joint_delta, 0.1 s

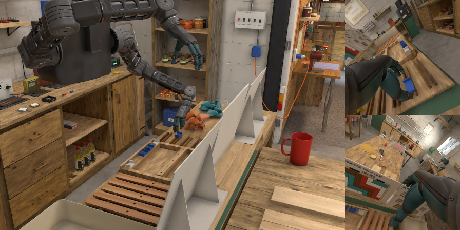R joints 121 17 -100 84 -95 77 -112, 592 9 590, 0 0 -100, 100 0 0, 96, tips 15 -12 123, 21 106 124, 4 106 125, -13 107 122. L joints -36 45 22 89 97 -78 -107, 244 486 78, 2 -9 -100, -22 97 -9, 56, tips 15 -12 125, 24 -82 126, 6 -82 125, -10 -40 66. Torso joints 603. Base. Camera 1283 -1053 866, -54 76 -35, 81 58 2

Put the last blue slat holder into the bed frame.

L505499494495498501495499t500500500i499500500m500500500r500500500 B500500500
